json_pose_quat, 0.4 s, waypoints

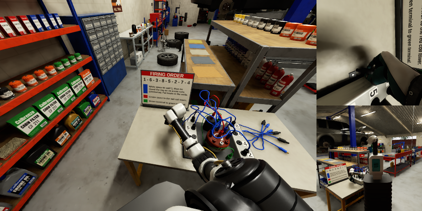R 410 -437 39, -47 -28 -84, 88 -7 -47, 5, tips 13 34 124, 16 63 125, 6 44 67, -10 41 60, -21 40 54. Base. Head -30 42. Camera 65 -46 725, 64 -37 -67, -50 -87 0
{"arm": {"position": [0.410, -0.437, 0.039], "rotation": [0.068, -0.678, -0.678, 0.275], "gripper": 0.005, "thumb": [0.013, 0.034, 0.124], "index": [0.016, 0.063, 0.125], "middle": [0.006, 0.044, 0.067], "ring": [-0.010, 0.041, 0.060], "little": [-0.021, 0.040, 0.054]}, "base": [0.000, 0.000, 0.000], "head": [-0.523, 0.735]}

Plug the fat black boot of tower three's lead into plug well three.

{"arm": {"position": [0.409, -0.438, 0.038], "rotation": [0.069, -0.678, -0.678, 0.274], "gripper": 0.000, "thumb": [0.022, 0.075, 0.101], "index": [0.024, 0.022, 0.101], "middle": [0.006, 0.045, 0.063], "ring": [-0.010, 0.042, 0.057], "little": [-0.021, 0.041, 0.051]}}
